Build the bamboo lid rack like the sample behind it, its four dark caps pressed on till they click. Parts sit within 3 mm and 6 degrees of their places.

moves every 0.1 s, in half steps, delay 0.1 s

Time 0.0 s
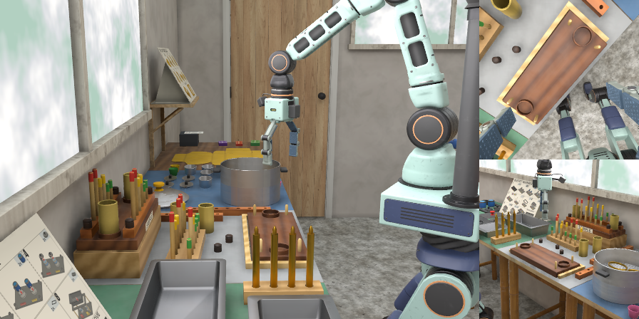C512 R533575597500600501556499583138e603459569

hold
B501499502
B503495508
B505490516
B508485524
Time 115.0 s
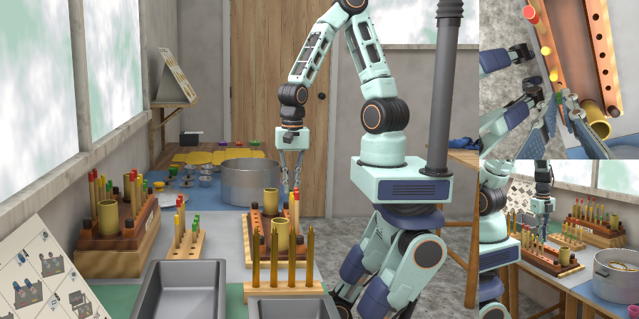C512 R541598606499600500400499497010e588462642

R498506500
R498516502
R498526500
R500534500
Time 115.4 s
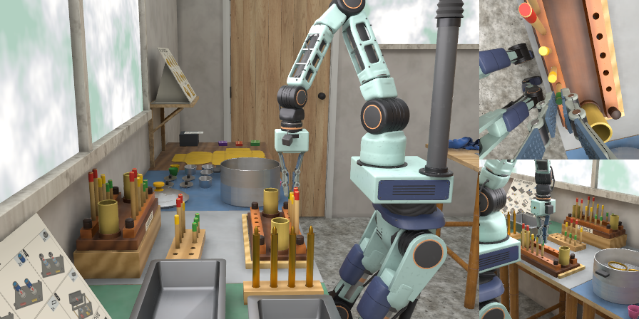C512 R541600606499600500400499498010e586463642

R500536500
R500536500
R500530502
hold
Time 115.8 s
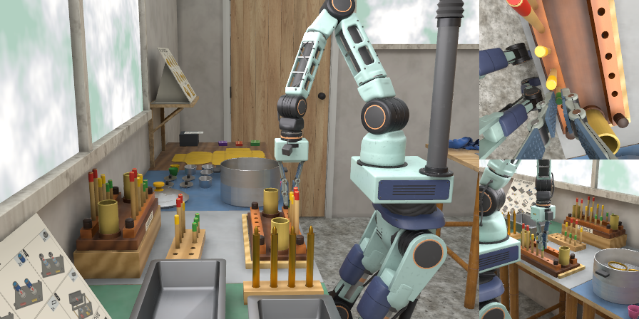C512 R541607606499600500400499497011e579466642

R500510500500500500500
R500508500
R500508500500500500515
hold
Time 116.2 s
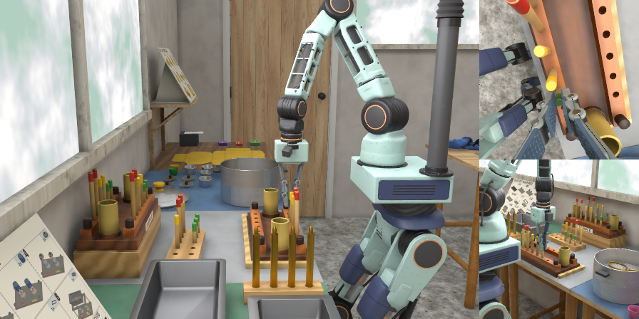C512 R541608606500600500400500497011e577466642

hold
hold
hold
hold
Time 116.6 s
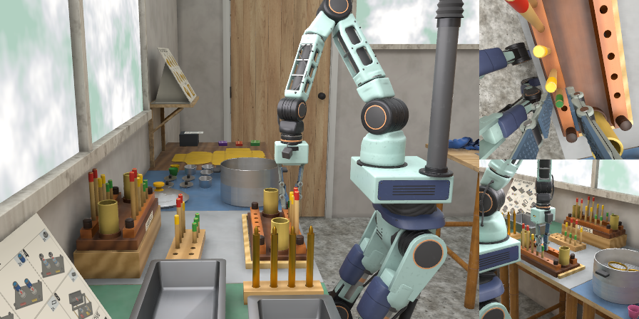C512 R541609606500600500400500497026e576467642

R498456500
R496414499
R487404492500496500500e577472499
R467422480500490498500e535492508
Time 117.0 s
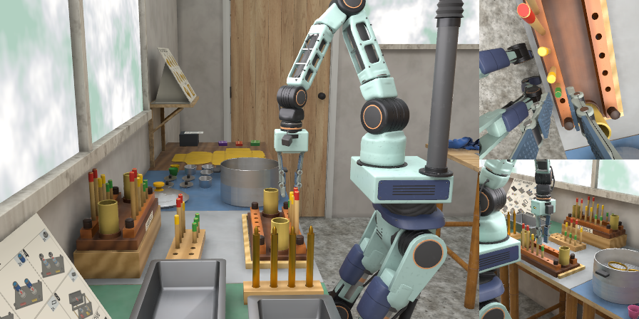C512 R540595605499600500400499496026e590462641

R438456469498482498500e473514516
R418486458498476498497e422532519
R409504452500474500500e398544515
R409508452500476500500
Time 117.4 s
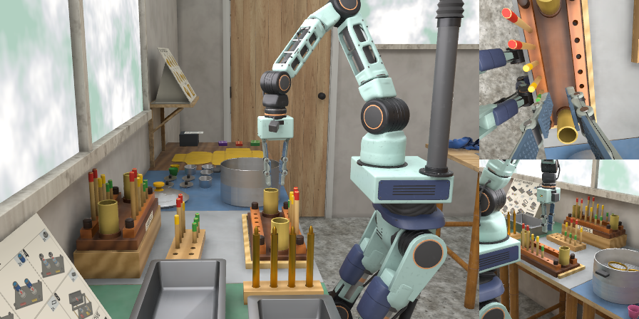C512 R526589598500600500401500483024e582465643

R409508452500476500500
R407508452500474502500
R409506452500474502500
R409506452500474502500
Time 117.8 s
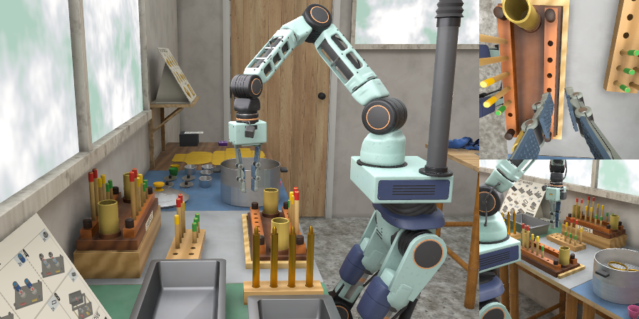C512 R506591588501600500406501465023e561476643

R409506452500476502500
R409506452499476504500
R409506452497474504500
R410512454498476502500e442566462
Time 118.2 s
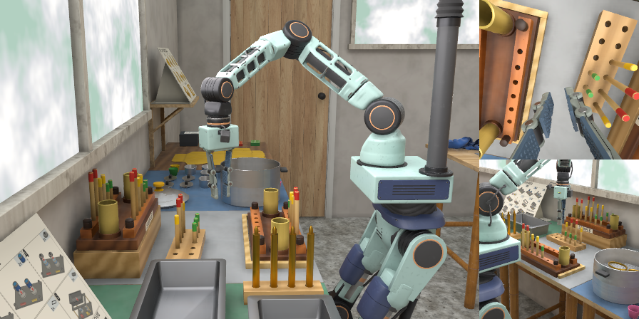C512 R487593577501600501415501448023e545489637

R425534461500480502500e447568463
R444554470499484504500
R470540485
hold
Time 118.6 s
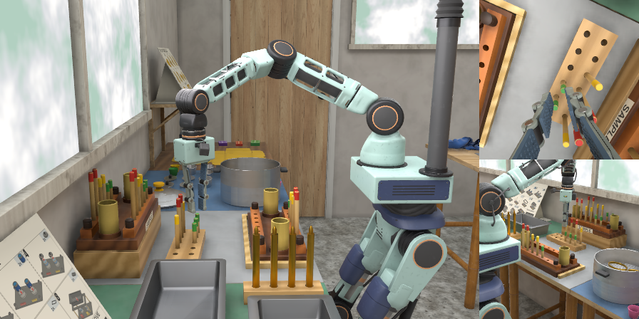C512 R472601570501600500423501437023e533503628

R498498502500500502500
hold
R500500500
R500502500
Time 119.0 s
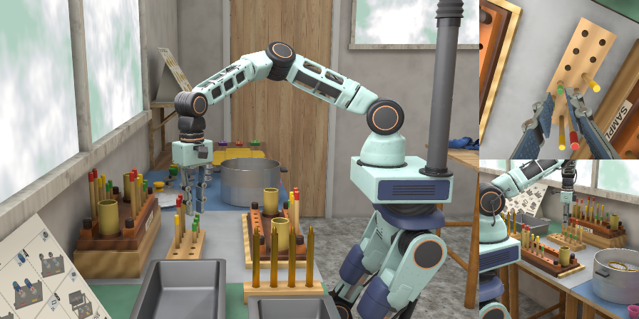C512 R472602570500600500423501436023e532505627

R498520500
R498542500
R498550500
R498546498
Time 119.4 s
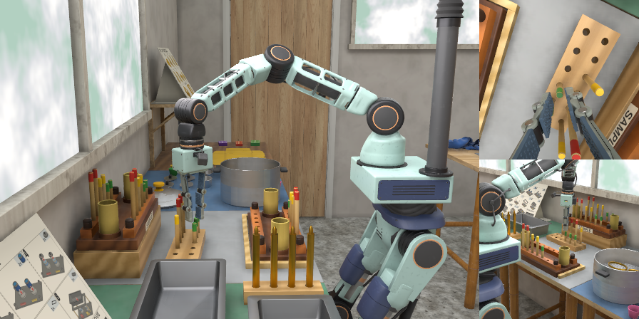C512 R472607570500600500423500437023e531507627

R498530498
hold
hold
R500498500500500500477
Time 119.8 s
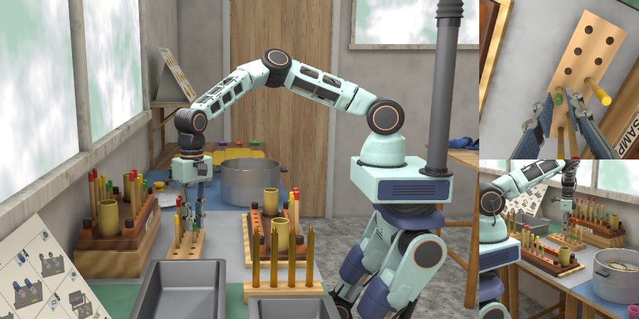C512 R471613570500600500423500436023e530510626

hold
hold
hold
hold
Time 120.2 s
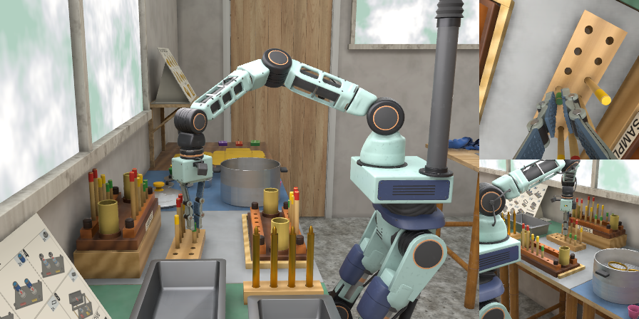C512 R471612570500600500423500437011e530510626

hold
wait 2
R500472500
R502442502
R518426513500504500500e525456520
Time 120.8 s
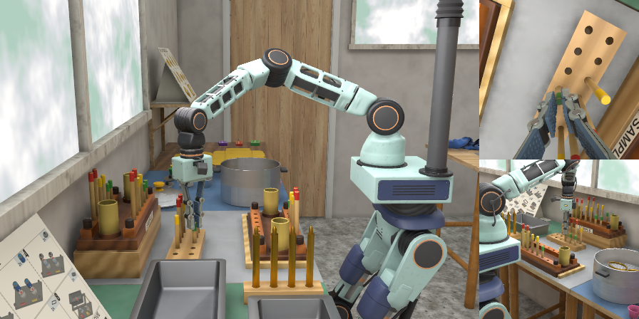C512 R471610570500600500423500437011e531509626

R536428524500510500500e535446534
R562452541500518500500e547438546
R582478554500522498500
R589492560500524498500
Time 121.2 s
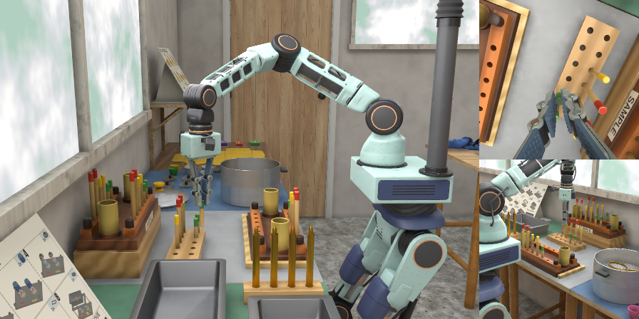C512 R479596575499600500418499442011e538497633

R589492560500524498500
R592492558500526498500
R590492558500526498500e573448535
R591492560500526498500
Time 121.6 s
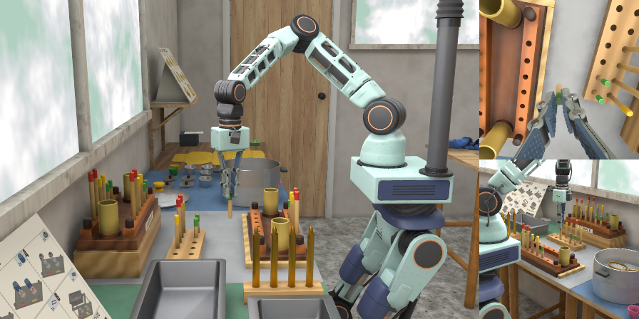C512 R498594587499600500409499458011e554483642

R591492560500524498500
R590492558499524496500
R588492557499524496500
R587492559500524498500e596456498
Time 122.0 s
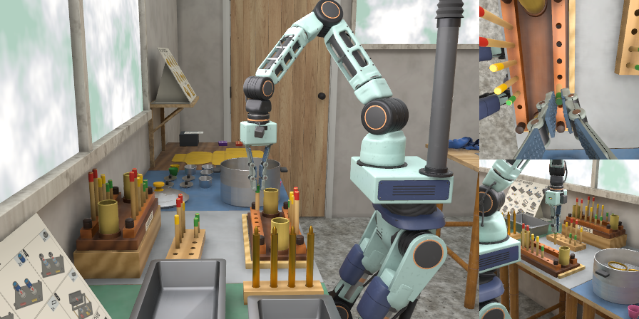C512 R518593600499600500403499476011e573471647

R588496557500524498500e595460490
R577522550500520498500e561476490
R558546538500516498500e519492495
R531536521e500500498
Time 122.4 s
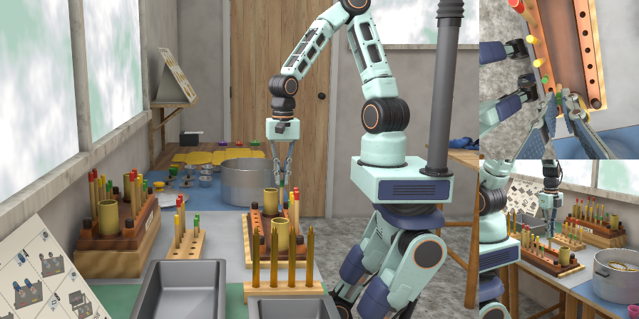C512 R537593612499600499400499493011e591463645

R511512506e498500500
R502500500502500500500
hold
hold
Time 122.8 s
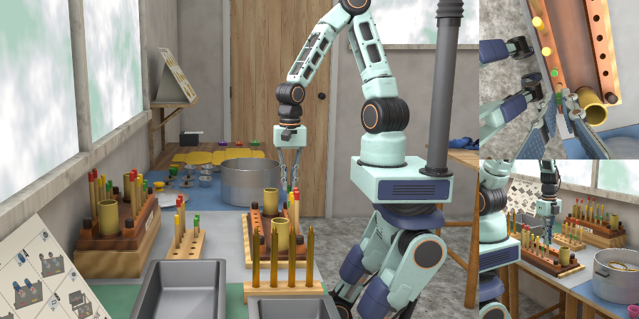C512 R541598615500600500400500497011e592462645

hold
hold
R498500500
R498502502
hold
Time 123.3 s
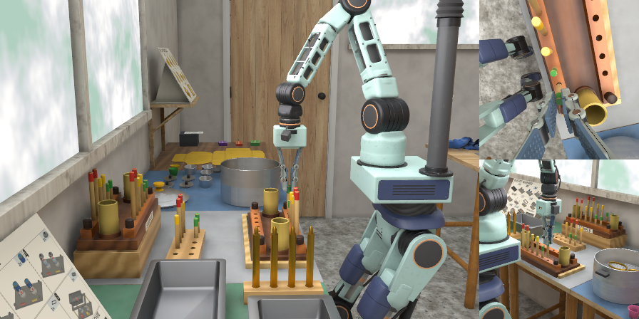C512 R541598615500600500400500497011e592462645

hold
hold
R502506500
R502516500
R502526500
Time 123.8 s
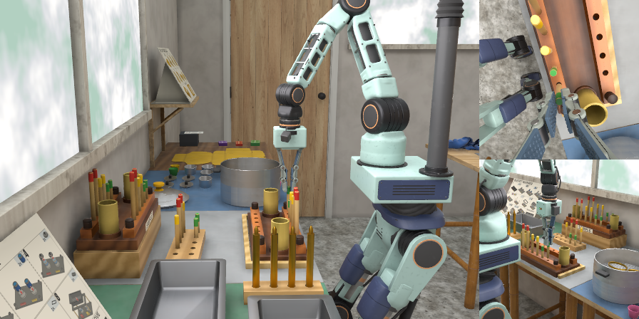C512 R541599615500600500400500497011e591463645

R502534500
R500536500
R500536500
R500528500
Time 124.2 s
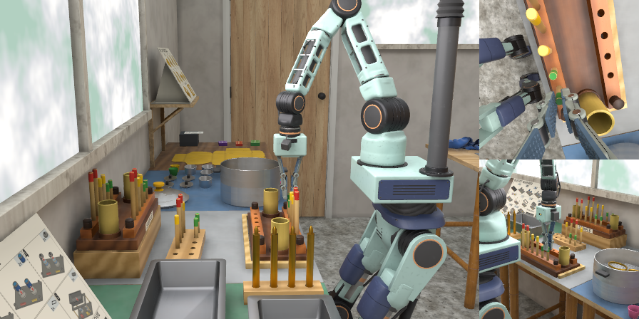C512 R541607615500600500400500497011e583466646

hold
hold
R500508500500500500515
hold
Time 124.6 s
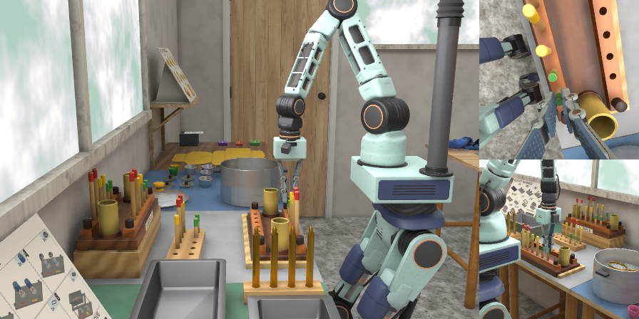C512 R541607615500600500400500496011e582466646

hold
R500500500
hold
hold
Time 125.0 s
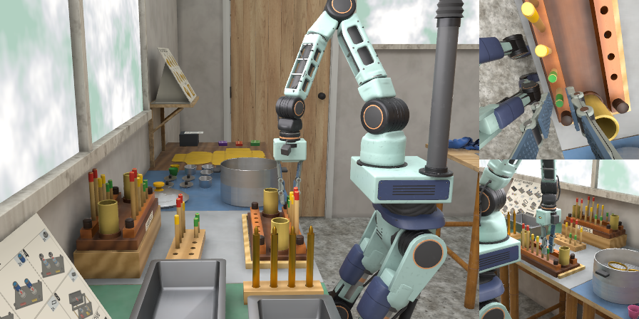C512 R541608615500600500400500496026e581466646

hold
R498454500
R492414497e583470490
R466418484e545484496
R432446470
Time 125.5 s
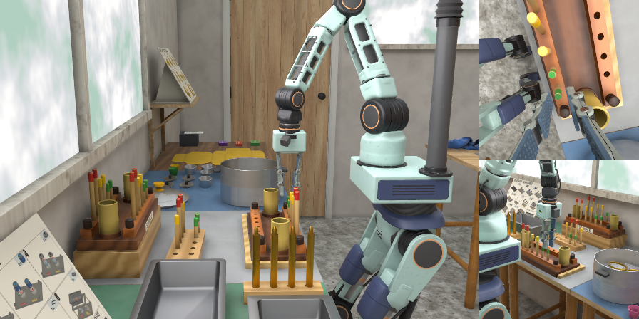C512 R540599615499600500400499496026e590463644

R409466460498500498500
R404474457
R402478457
R402480457500500502503
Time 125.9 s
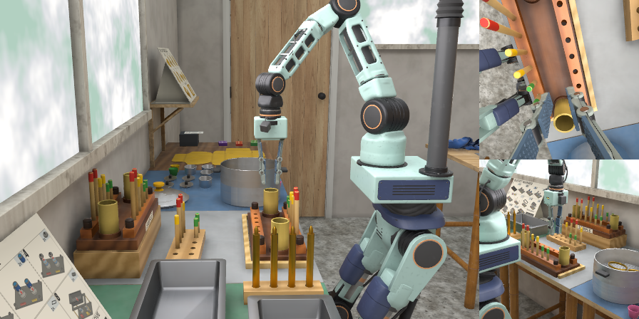C512 R523590608500600500400500497026e581466646

R402480457
R402478457
R402478457
R404480457e430546480
